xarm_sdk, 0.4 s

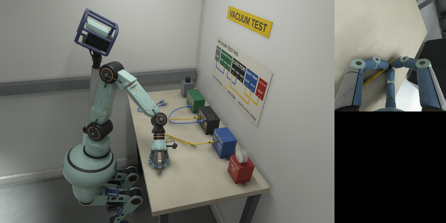R 263 -358 9, -13 -65 -75, -92 -19 33, 10, tips 0 -12 132, 12 6 133, -11 8 133. Base. Camera 75 -1176 911, 22 81 -55, 97 -25 2
arm.set_servo_cartesian([263.3, -357.8, 8.9, 156.2, -35.2, -64.0])
arm.set_gripper_position(62)
arm.move_thumb(0.0, -11.8, 132.4)
arm.move_index(12.2, 6.4, 133.3)
arm.move_middle(-11.2, 8.3, 132.7)
base.move(0.0, 0.0, 0.0)

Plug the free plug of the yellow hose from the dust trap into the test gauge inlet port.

arm.set_servo_cartesian([262.4, -359.8, 6.6, 155.6, -35.2, -63.7])
arm.set_gripper_position(0)
arm.move_thumb(0.0, -8.3, 130.9)
arm.move_index(5.2, 2.6, 129.5)
arm.move_middle(-6.1, 3.4, 130.1)
base.move(0.0, -0.3, 0.0)
